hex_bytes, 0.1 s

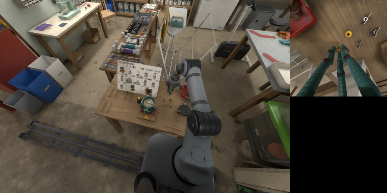R 245 861 603, 0 100 0, -8 0 -100, 22. Base. Head 15 57. Camera 914, 0 84 54, 100 0 0

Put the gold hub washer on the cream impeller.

7908726FF7F97FF7B7DFE800800800800800
